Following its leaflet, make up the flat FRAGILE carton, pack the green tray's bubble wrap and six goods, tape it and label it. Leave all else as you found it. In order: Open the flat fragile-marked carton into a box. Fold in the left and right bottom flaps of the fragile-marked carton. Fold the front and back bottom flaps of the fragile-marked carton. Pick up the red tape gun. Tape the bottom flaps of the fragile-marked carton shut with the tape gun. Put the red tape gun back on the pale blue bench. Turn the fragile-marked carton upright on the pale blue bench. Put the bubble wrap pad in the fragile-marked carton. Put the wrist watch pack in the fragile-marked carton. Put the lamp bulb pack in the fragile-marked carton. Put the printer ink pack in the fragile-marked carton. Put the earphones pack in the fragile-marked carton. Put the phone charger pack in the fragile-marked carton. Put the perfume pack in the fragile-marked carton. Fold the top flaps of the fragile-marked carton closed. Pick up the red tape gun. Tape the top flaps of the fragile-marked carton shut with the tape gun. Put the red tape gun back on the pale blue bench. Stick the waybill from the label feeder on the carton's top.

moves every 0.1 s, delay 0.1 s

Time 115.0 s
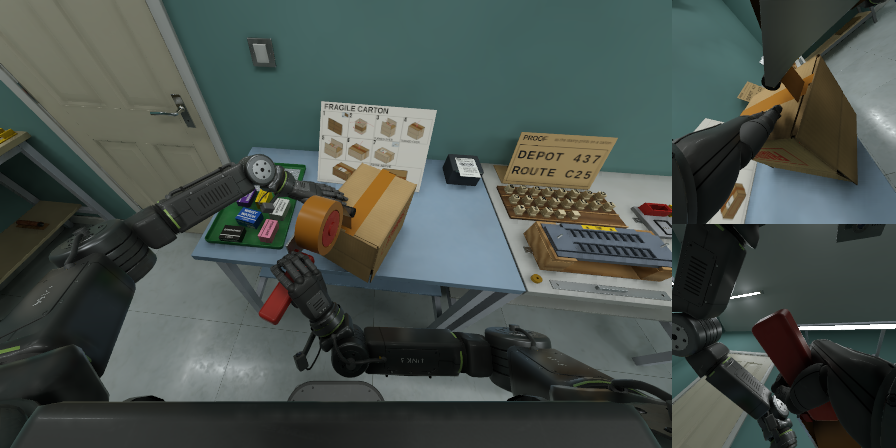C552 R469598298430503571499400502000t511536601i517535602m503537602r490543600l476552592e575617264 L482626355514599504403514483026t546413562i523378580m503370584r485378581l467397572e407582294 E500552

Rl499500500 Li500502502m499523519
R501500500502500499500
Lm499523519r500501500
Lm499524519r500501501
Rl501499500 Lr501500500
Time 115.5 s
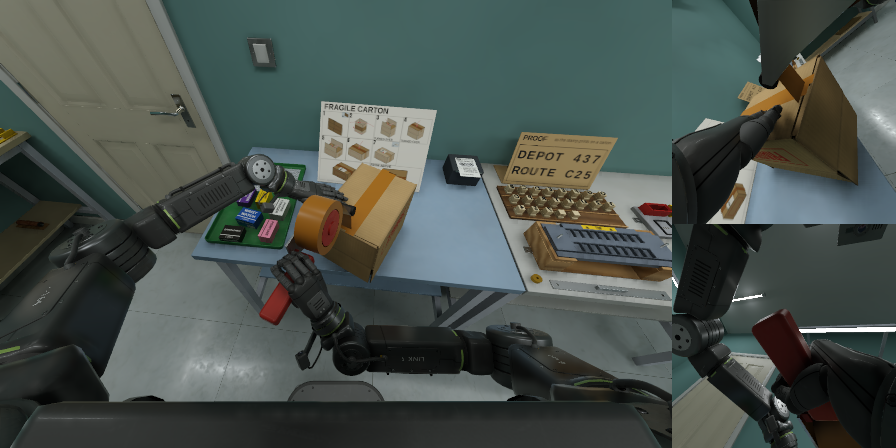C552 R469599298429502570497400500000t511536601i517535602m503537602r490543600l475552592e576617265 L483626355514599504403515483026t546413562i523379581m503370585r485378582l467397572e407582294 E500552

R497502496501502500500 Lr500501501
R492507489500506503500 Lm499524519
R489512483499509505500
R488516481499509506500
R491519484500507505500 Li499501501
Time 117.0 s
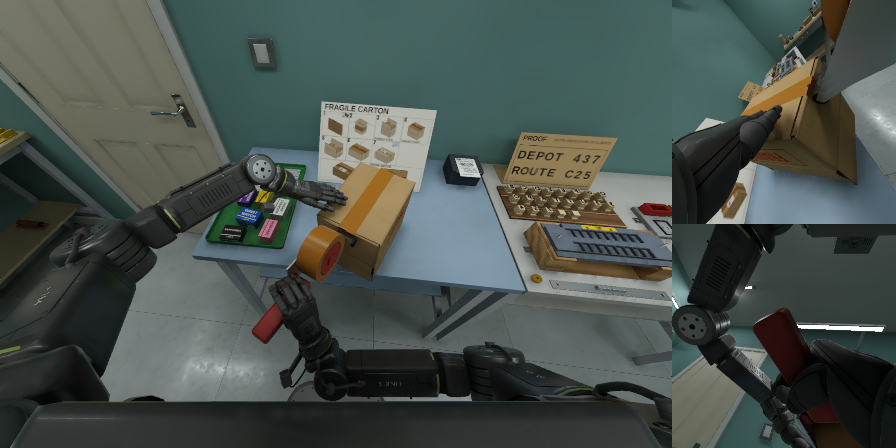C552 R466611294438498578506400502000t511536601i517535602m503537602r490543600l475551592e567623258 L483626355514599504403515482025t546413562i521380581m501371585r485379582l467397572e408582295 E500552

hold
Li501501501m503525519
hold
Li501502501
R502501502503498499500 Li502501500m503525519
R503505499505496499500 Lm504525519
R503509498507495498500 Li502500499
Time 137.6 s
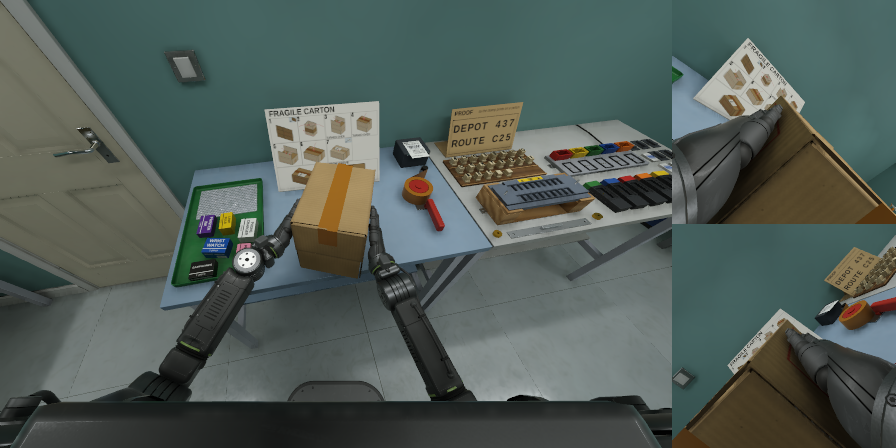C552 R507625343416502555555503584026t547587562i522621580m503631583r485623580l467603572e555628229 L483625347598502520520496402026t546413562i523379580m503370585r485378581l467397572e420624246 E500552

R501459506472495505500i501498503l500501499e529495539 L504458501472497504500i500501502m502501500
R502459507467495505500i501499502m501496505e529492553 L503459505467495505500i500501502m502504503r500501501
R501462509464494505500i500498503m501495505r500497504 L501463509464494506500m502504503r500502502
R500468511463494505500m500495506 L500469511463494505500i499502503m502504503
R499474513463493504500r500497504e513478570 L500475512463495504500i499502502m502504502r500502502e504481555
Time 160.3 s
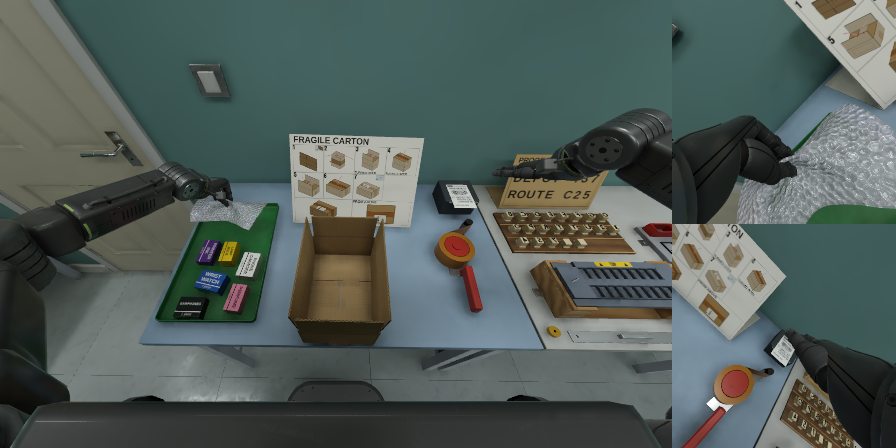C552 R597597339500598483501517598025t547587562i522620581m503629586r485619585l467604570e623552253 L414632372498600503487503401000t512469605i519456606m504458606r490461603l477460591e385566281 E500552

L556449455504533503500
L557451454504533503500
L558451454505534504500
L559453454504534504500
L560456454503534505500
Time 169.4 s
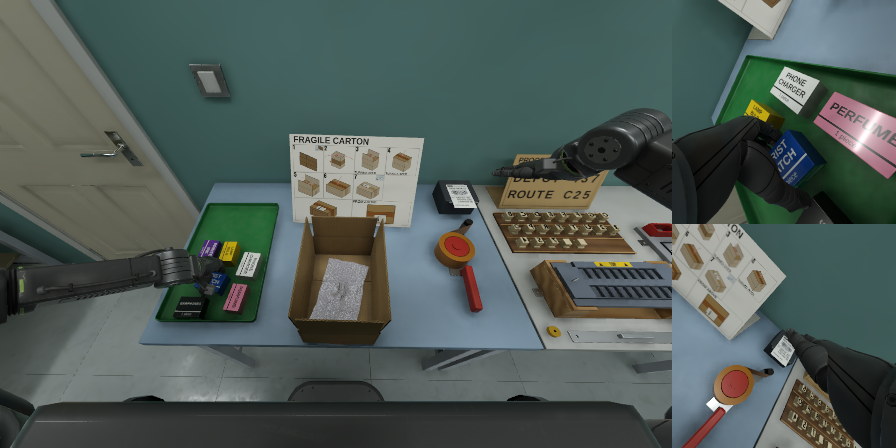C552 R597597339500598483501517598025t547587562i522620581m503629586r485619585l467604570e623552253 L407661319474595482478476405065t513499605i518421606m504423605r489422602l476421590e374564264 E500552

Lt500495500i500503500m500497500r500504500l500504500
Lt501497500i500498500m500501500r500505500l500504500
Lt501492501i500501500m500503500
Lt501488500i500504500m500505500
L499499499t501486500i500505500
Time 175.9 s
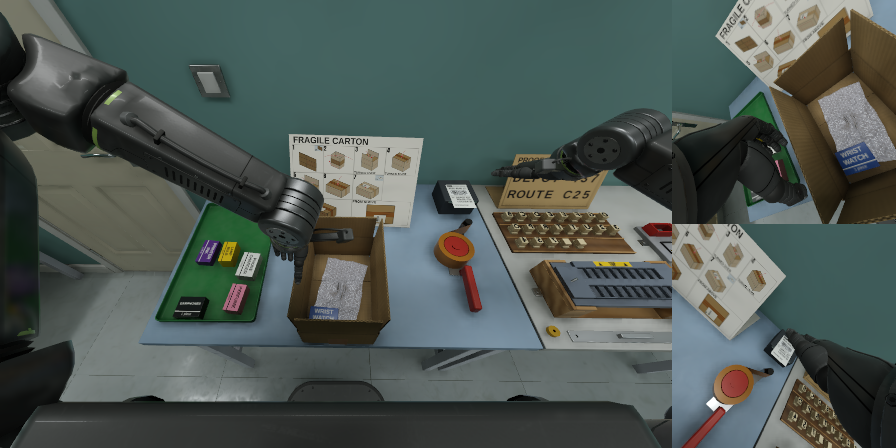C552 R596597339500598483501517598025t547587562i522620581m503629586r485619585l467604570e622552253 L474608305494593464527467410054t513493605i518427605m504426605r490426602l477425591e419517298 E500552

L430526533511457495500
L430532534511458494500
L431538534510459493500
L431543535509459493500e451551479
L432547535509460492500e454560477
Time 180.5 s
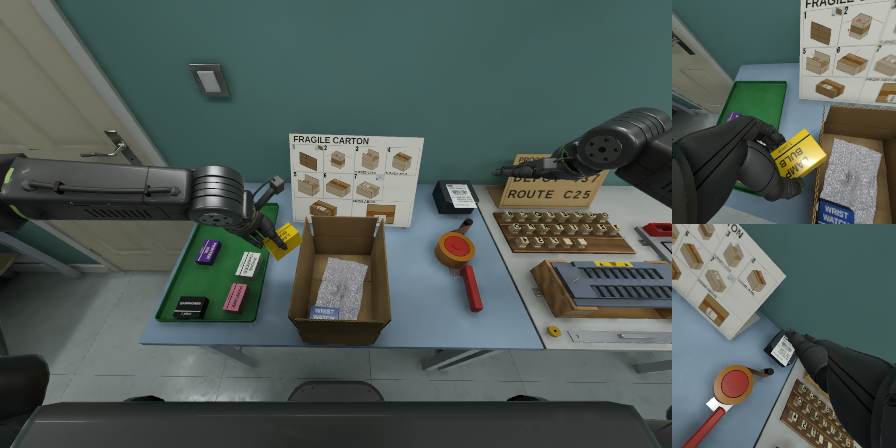C552 R597597339500598483501517598025t547587562i522620581m503629586r485619585l467604570e623551253 L465607319548587485554458427039t514485604i518434605m504434605r489434602l477437592e389541286 E500552

L581495454499541504500e571490546
L581496453499541504500t498489499e580490541
L577497455499539504500
L556498465499529503500
L532498479
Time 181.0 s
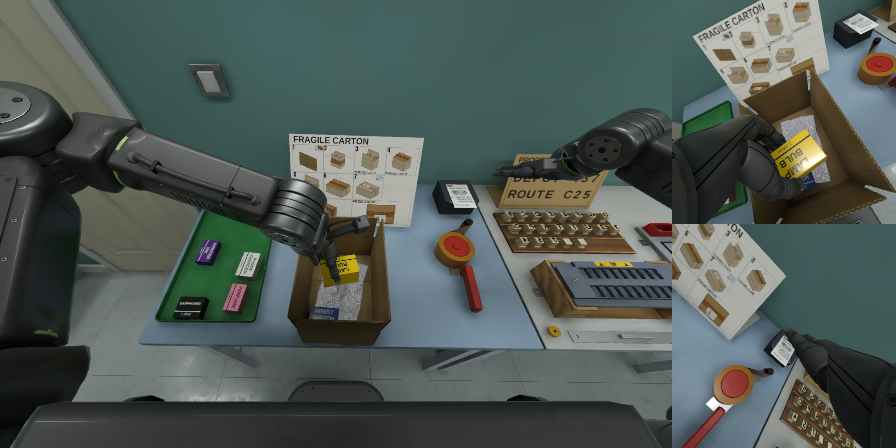C552 R597597339500598483501517598025t547587562i522620581m503629586r485619585l467604570e623551253 L496605301527589463511459410039t513486604i518434605m504434605r489434602l477437592e416537303 E500552

hold
hold
hold
Lt501489498
L501504499500500499500
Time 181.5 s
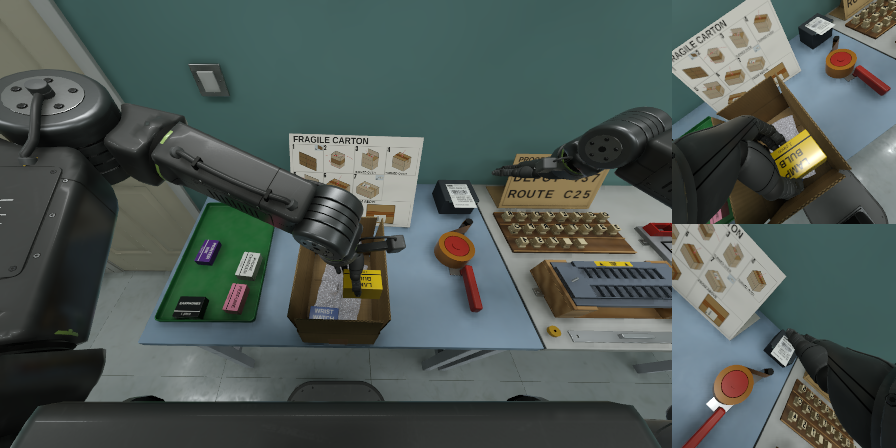C552 R596597339500599483501517598025t547587562i522620581m503629586r485619585l467604570e622551253 L506604294517589458494458409039t512486604i518434605m504434605r489434602l477437592e425536306 E500552

L501524499
L500548500499499499500
L500563500
L499569500e511545506
L499569498e512545503
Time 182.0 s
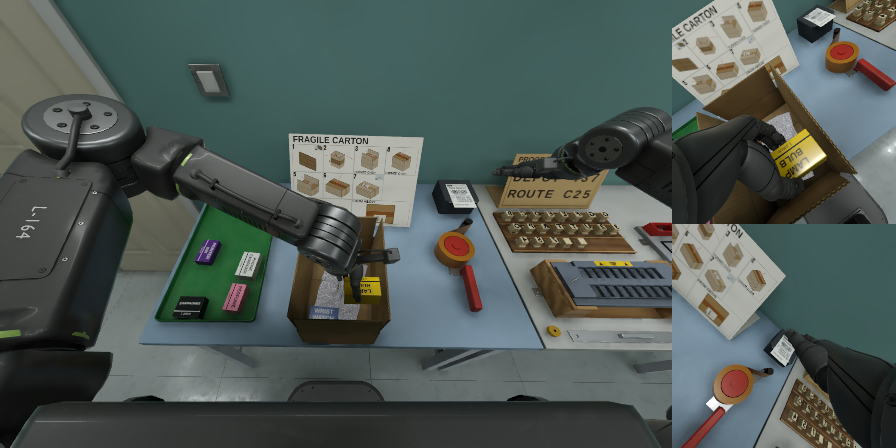C552 R596597339500599483501517598025t547587562i522620581m503629586r485619585l467604570e622551253 L507616295518588457494457410039t513485604i518434605m504434605r489434602l477437592e426544308 E500552

L499569498e511544501
L499568497
L499565498
L499556498
L499546498
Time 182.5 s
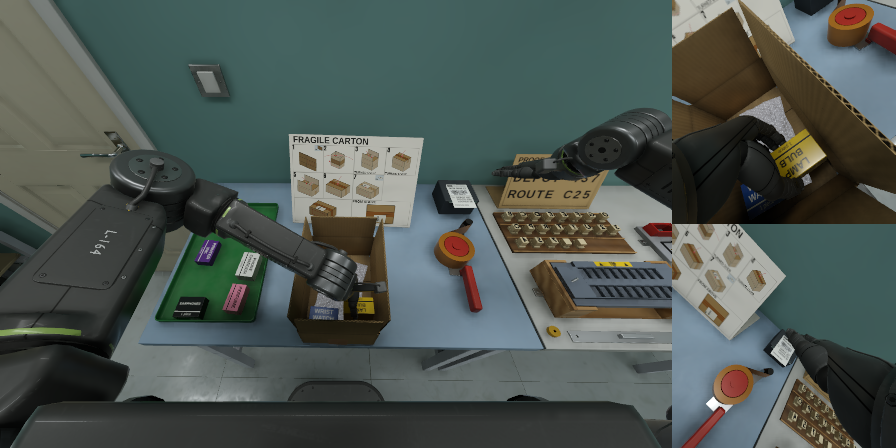C552 R596597339500598483501517598025t547587562i522620581m503629586r485619585l467604570e622551253 L507644294518588456494457410039t513485604i518434605m504434605r489434602l477437592e431563308 E500552

L499535499
L499527499t500492499i500505500m500503500r501502500e499527492
L499517499501500500500t500497500i500502500m500501500r500501500e497521493
Lt500501500i500499500m500499500r500499500l500499500
Lt500501500i500499500r500499500l500498500
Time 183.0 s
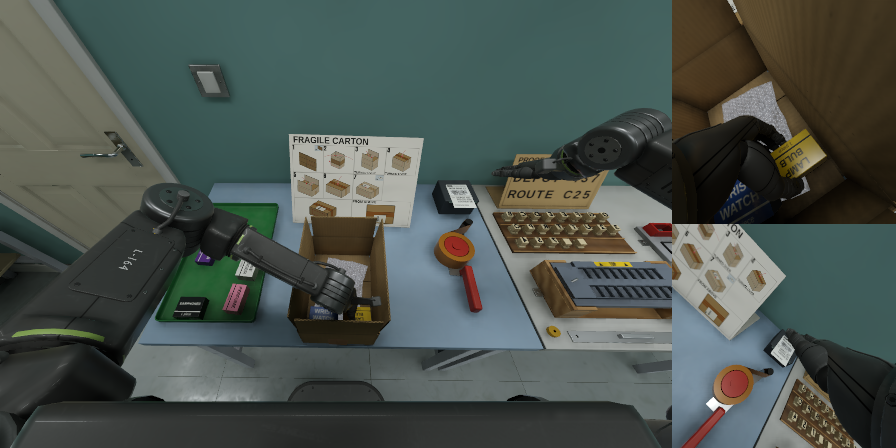C552 R596597339500598483501517598025t547587562i522620581m503629586r485619585l467604570e622551253 L507658294518588456494457410040t513486604i518434605m503433605r490434602l477437592e432575305 E500552

Lt500502500i500498500m500498500r500498500l500497500
Lt500502500i500497500m500497500r500497500l500497500
Lt500502500m500498500r500497500
Li500499500
L499497499l500499500
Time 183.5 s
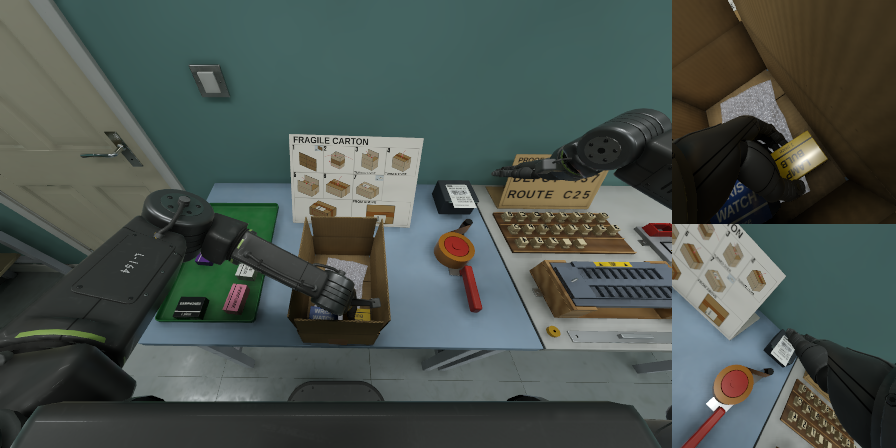C552 R597597339500598483501517598025t547587562i522620581m503629586r485619585l467604570e622551253 L507659294518588457494457410046t513489604i518431605m503430605r489431602l477434592e431576305 E500552

L499485499
L499469499
L499448499t500502500l500496500e493467508
L498431499e491455509
L498420499l500497500e490446508
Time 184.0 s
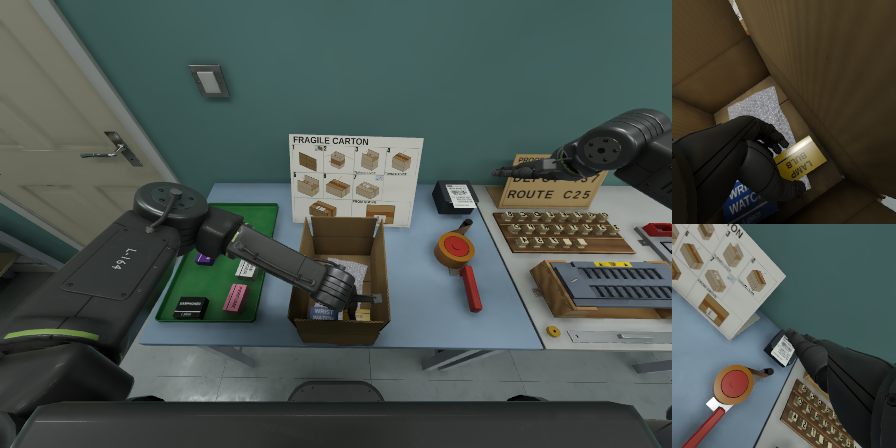C552 R596597339500598483501517598025t547587562i522620581m503629586r485619585l467604570e622551253 L507651294519588457494457410047t513490604i518431605m503430605r489430602l477432592e430572306 E500552

L498414499e490442505
L498412499l500499500e491431502
Re500502502 L494414500500503500500t500503500i500497500m500498500r500497500l500497500e489428496
L481429505502508500500t500508500i500492500m500492500r500492500l500495499
L466447512504515501500l500496499
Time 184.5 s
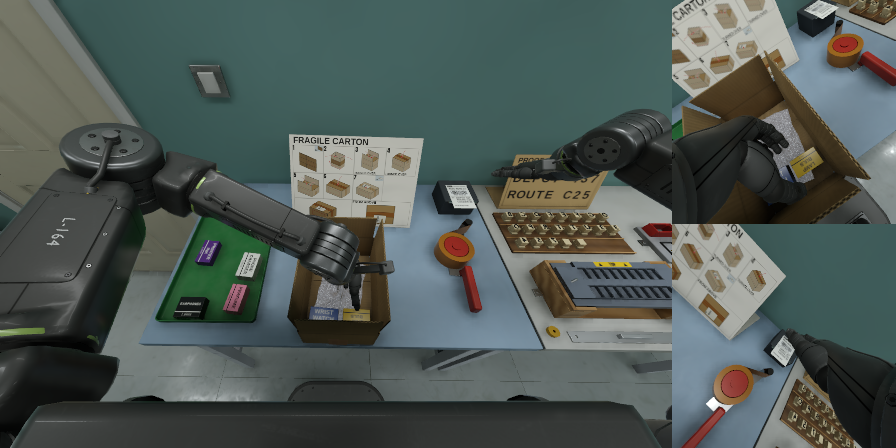C552 R597597339500598483501517598025t547587562i522620581m503629586r485619585l467604570e622551253 L507619295519589458494458409049t513492604i518430605m503430605r489429602l477427592e426548308 E500552

L447469521507522501500l500497499
L432485528510528501500
L423496531511532501500e420499453
L419501532512533501500l500499500e425505446
L419502532512534501500e432509442
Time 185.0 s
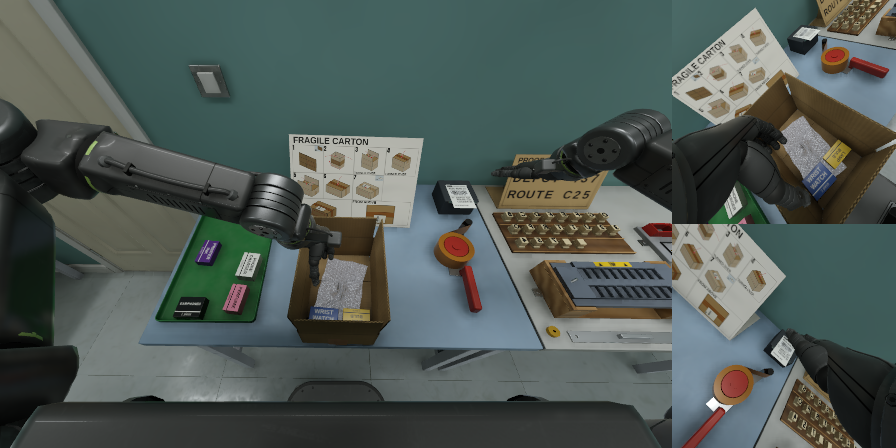C552 R596597339500598483501517598025t547587562i522620581m503629586r485619585l467604570e622552253 L486606304506593463468467411064t513499604i518423605m503422605r489422602l477423591e402538296 E500552

L419503532513534501500l500499500e442513441
L420506532513534501500e451516443
L420510532513534501500e461517448
L422516531512533501500
L424523530512532501500
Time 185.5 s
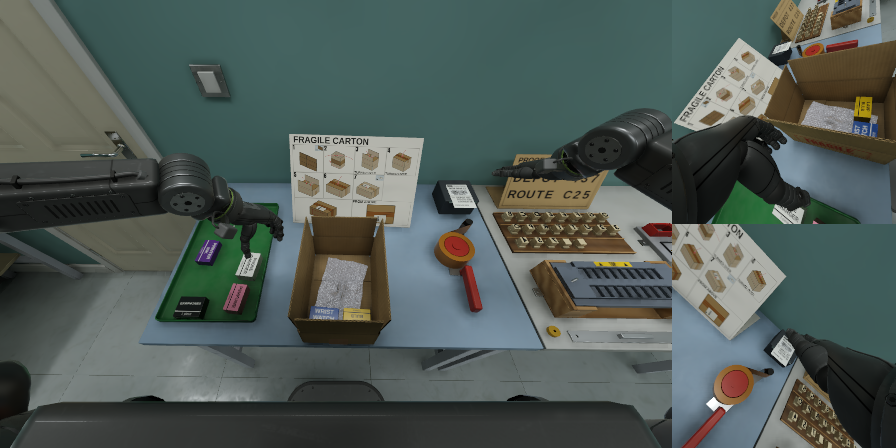C552 R597597339500599483501517599025t547587562i522620581m503629586r485619585l467604570e623552253 L455607318492597479430480431064t513499604i518423605m503422605r489422602l477421590e379543274 E500552

L427532528512531501500
L430540527512530501500
L432547526511529502500
L434552526511528502500
L435555525511527502500
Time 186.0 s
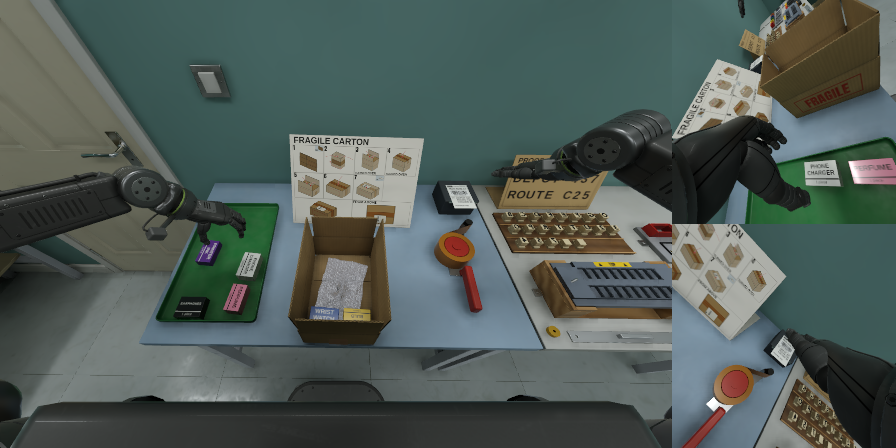C552 R597597339500599483501517598025t547587562i522620581m503629586r485619585l467604570e623552253 L426621330487599498408488463064t513499604i518423605m503422605r489422602l477421590e373551264 E500552

L436556525511527501500
L436557525511527501500e517531526
L440554524510526501500e524534533
L457539517508519501500
L477521509
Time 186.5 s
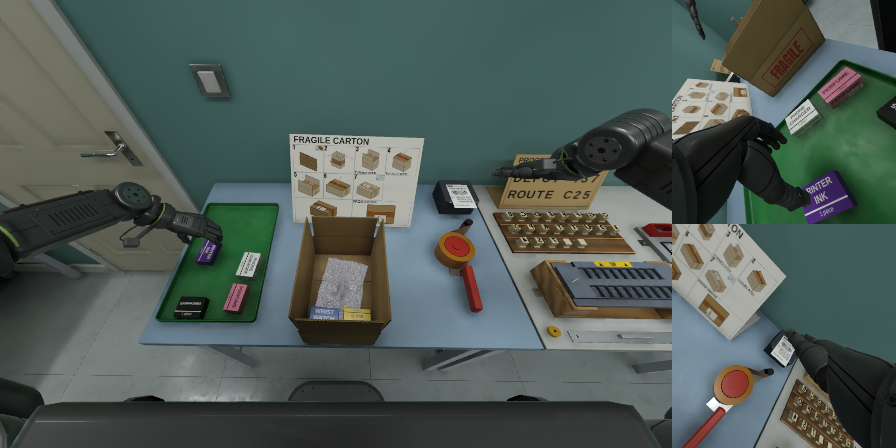C552 R597597339500599483501517599025t547587562i522620581m503629586r485619585l467604570e623552253 L402641340489598514401490494064t513499604i518423605m503422605r489422602l477421590e378562272 E500552

hold
hold
hold
hold
L499513500501502501500
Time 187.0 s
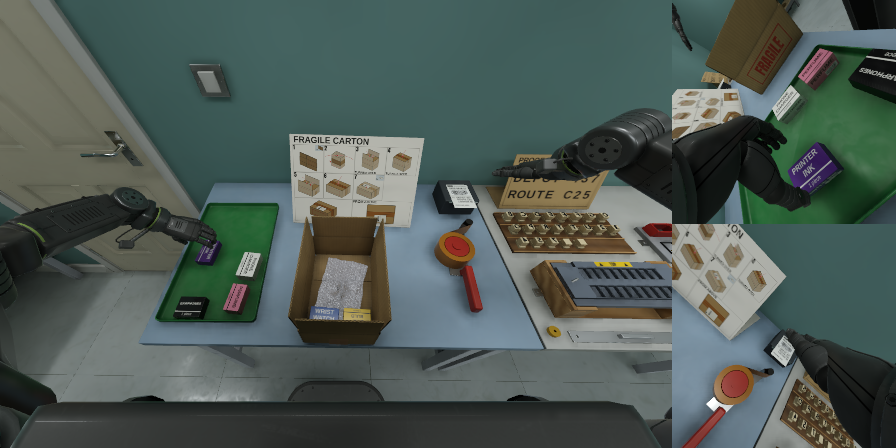C552 R597597339500599483501517599025t547587562i522620581m503629586r485619585l467604570e623552253 L394648344491597521401489506064t513499604i518423605m503422605r489422602l477421590e381566276 E500552

L497526500501504501500
L497532499
L498531499501502501500
L499528499
L500525498t500497500i500502500m500503500r500502500l500502501
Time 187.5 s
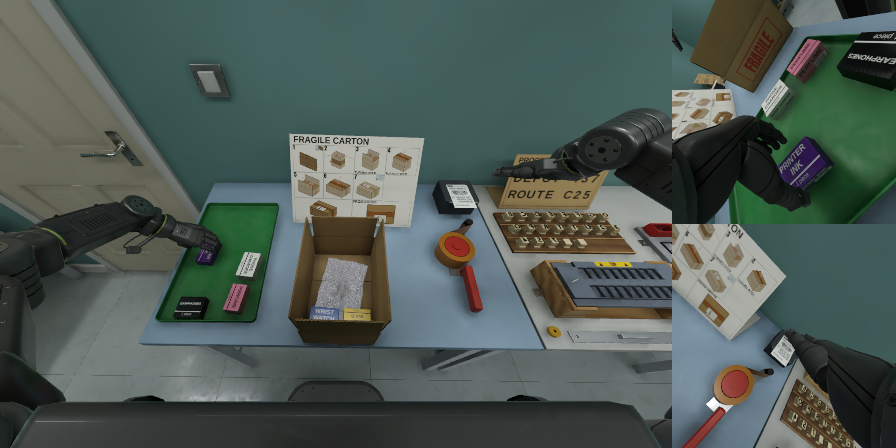C552 R597597339500598483501517598025t547587562i522620581m503629586r485619585l467604570e623552253 L393657344491597522401488509064t513499604i518423605m503422605r489422602l477421590e385572278 E500552

L500518498t500491500i500508500m500508500r500508500l500508501
Lt500495500i500503500m500505500r500506500
Lt500494500i500502500m500501500r500506500
Lt500499500i500502500m500502500r500502500l500501500
Lt500496500i500505500m500505500r500505500l500503500
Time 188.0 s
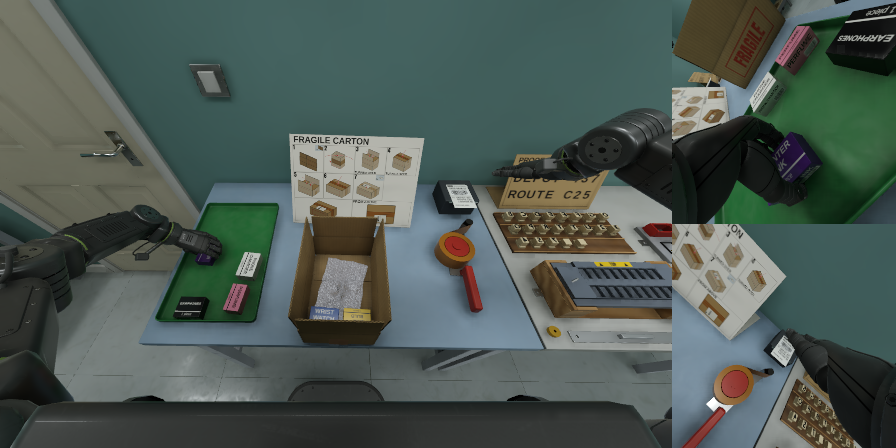C552 R597597339500598483501517598025t547587562i522620581m503629586r485619585l467604570e623552253 L393664344490597522401488509053t513493604i518428605m503428605r489428602l477429592e388577280 E500552

Lt500496500
Li500505500m500504500
Lt500496500i500501500m500500499r500503500l500502500
Lt500491499i500503499m500501499
L500497499t500487499i500504500r500501500
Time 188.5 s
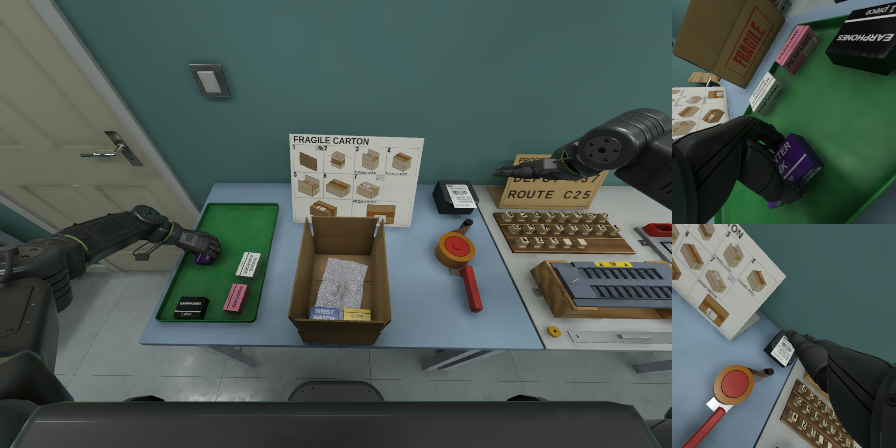C552 R597597339500598483501517598025t547587562i522620581m503629586r485619585l467604570e623552253 L393664344490597522401488509046t513491605i518432606m503432605r489433602l477433591e388577280 E500552

L500483499m500502500r500502499
L501466499t499487499i500507500m500504500l500502500e485475494
L506446498500498500500i500508499
L514434495499495500500m500505499
L530432490499487499500t500488498
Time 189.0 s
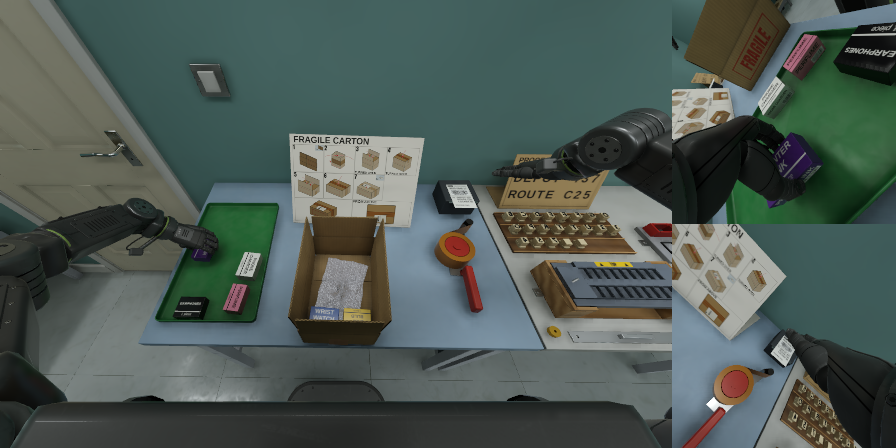C552 R597597339500598483501517598025t547587562i522620581m503629586r485619585l467604570e623552253 L393658344490597522401487509044t513488605i518431606m503432605r489433602l477435591e384570277 E500552

L546436486499480499500
L560441483499474498500e481464473
L567443482499471498500e486468478
L571445481498470497500
L572447480498469497500
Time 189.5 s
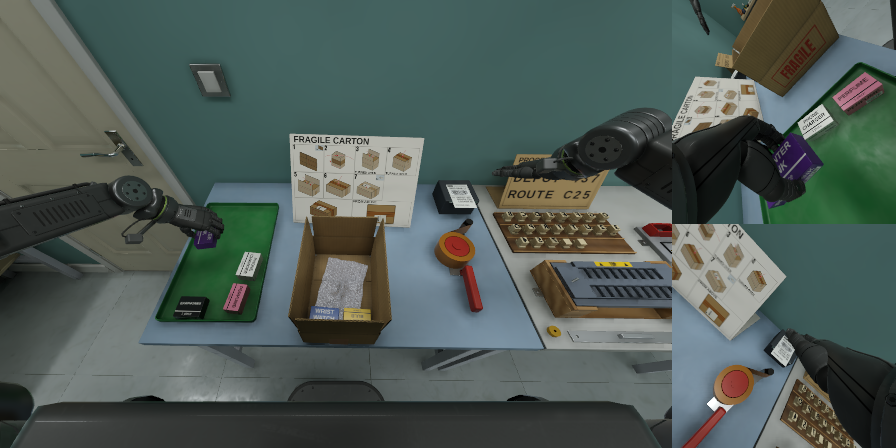C552 R597597339500598483501517598025t547587562i522620581m503629586r485619585l467604570e623552253 L408633341485597518402487487044t513489605i518432605m503433605r489433602l477435591e374554266 E500552

L573450479499468498500
L573455478499467498500
L574462477499466499500
L576470476499464499500
L578478475500462500500e541480557
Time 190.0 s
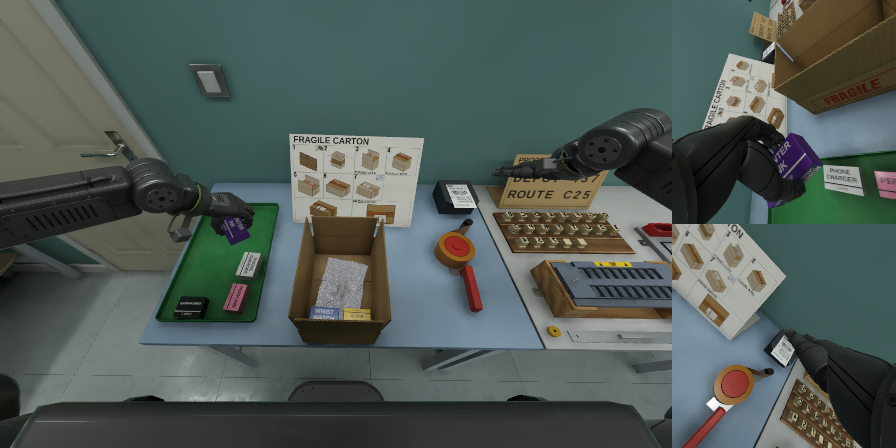C552 R597597339500598483501517598025t547587562i522620581m503629586r485619585l467604570e623552253 L436613332480598508416487448044t513489605i518432605m503433605r489433602l477435591e375546268 E500552

L580486474500461501500
L582493472500460501500e579477575
L583498470500460502500e601464572
L583501469500460502500e622453560
L578502470500461503500e629452541
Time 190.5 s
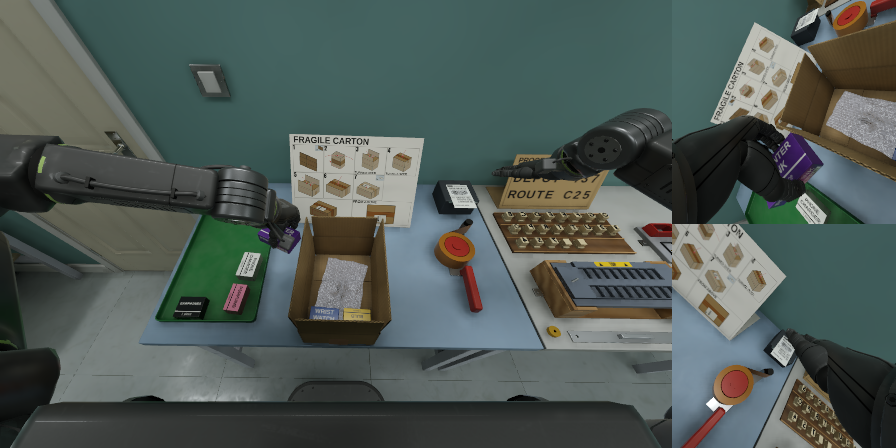C552 R597597339500598483501517598025t547587562i522620581m503629586r485619585l467604570e623552253 L471607321477597493458484411044t513489605i518432605m503433605r489433602l477435591e399537294 E500552

L556501477500471502500e599464520
L532500485e558482507
L511500493
hold
hold
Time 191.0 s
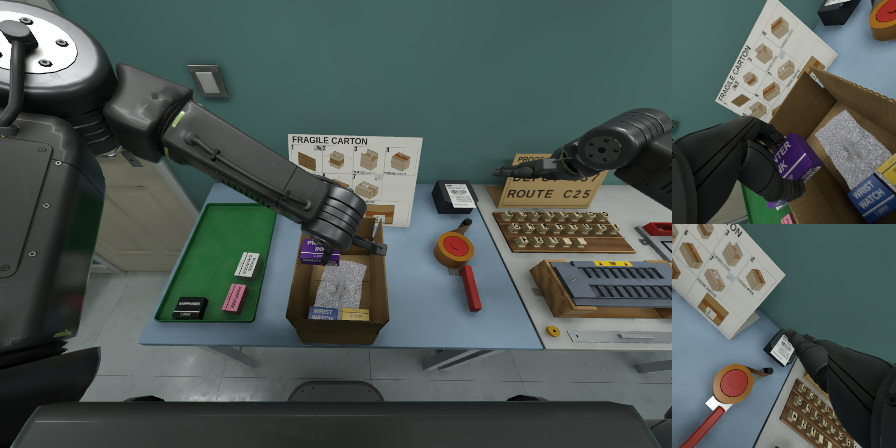C552 R596597339500598483501517598025t547587562i522620581m503629586r485619585l467604570e621552253 L491607313477596485493483402044t513489605i518432605m503433605r489433602l477435591e431524304 E500552

L499500499500500500500
L501504498
L500524499i499506499m500503500r501502500e515504503
L498547499500499500500e522517508
L497562500
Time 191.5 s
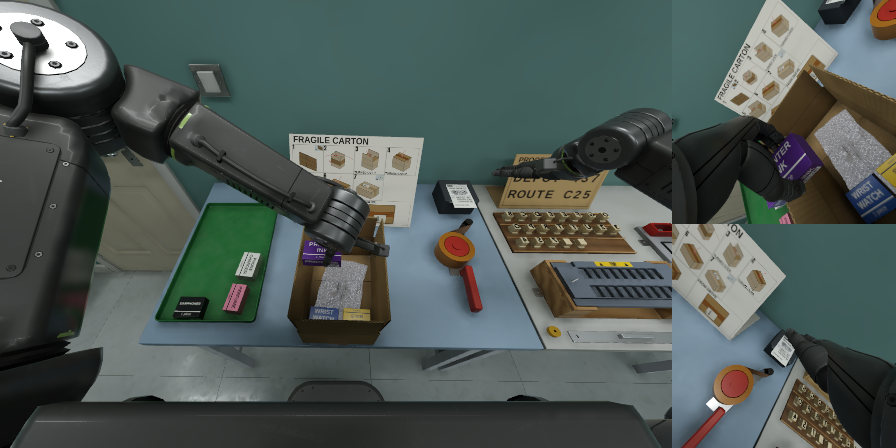C552 R597597339500598483501517598025t547587562i522620581m503629586r485619585l467604570e622552253 L492608312478596485493483402044t513489605i518432605m503433605r489433602l477435591e434524304 E500552

L497567500e517548514
L498568499e512555513
L498568498e512555510
L499567498e511557507
L499564498e509558502
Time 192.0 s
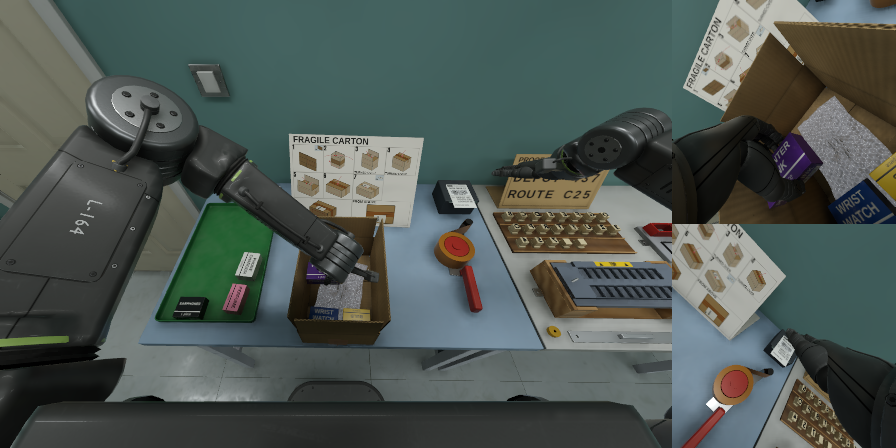C552 R596597339500598483501517598025t547587562i522620581m503629586r485619585l467604570e622552253 L491635313478596484494482402044t513488604i517432605m503432605r490433602l477435591e441541309 E500552

L499555498e502556499
L499545498e496549497
L498535499
L498526499t500491499i500505500m500503500r500501500
L499517499t500497500i500502500m500501500
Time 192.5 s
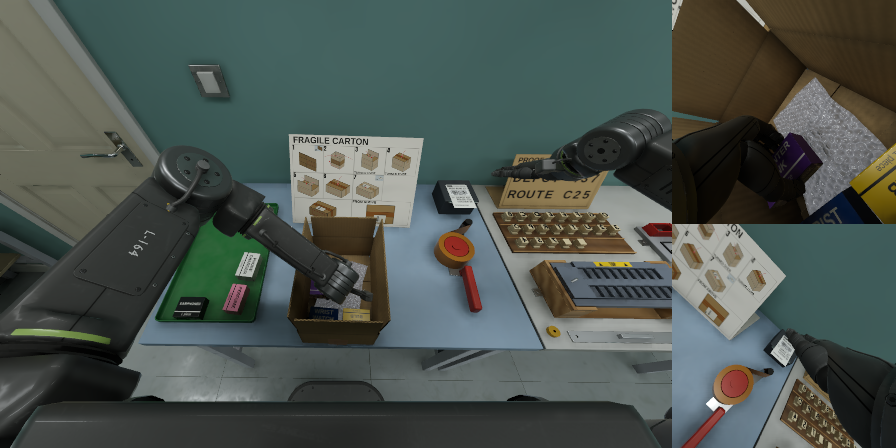C552 R596597339500599483501517598025t547587562i522620581m503629586r485619585l467604570e622552253 L491656313478596484494482402044t513488604i517432605m503432605r490433602l477435591e442562309 E500552

Lt500501500i500499500m500499500r500499500l500499500
L499503499t500501500i500499500m500499500l500498500
Lt500501500i500498500m500498500r500498500l500497500
Lt500502500i500498500m500497500r500497500l500497500
Lt500506500i500495500m500495500r500494500l500496500
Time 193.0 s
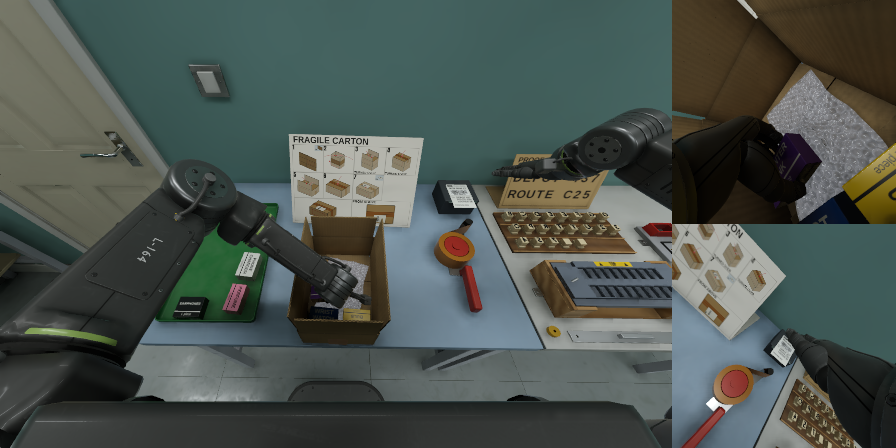C552 R596597339500598483501517598025t547587562i522620581m503629586r485619585l467604570e622552253 L491661313478596484494483402048t513490605i517430605m503431605r490432602l477434592e443565309 E500552

Lt500505500i500497500m500497500l500493500
Lt500503500
hold
L499497499l501500500
L499484499
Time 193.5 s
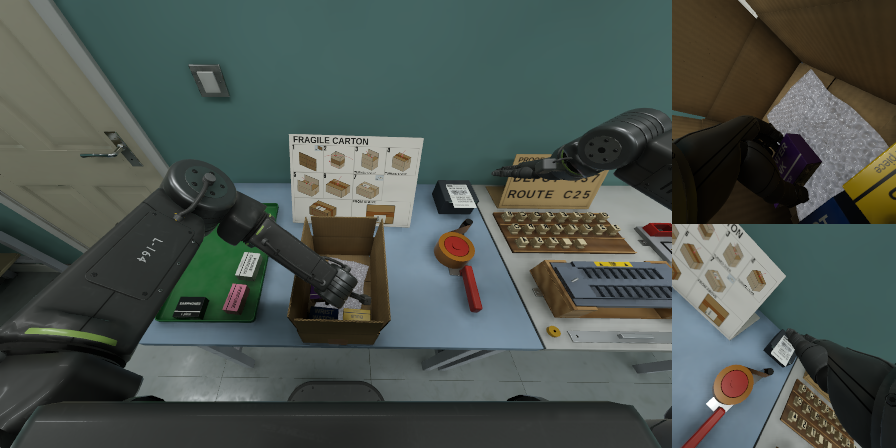C552 R596597339500598483501517598025t547587562i522620581m503629586r485619585l467604570e622552253 L491661313478596484494483402056t513495605i517426605m503427605r490426602l477426592e443565309 E500552

L499468499
L499446499t500499500e490460504
Re500501502 L500428499e487448503
L500416499e489435499
L499410498e491422493
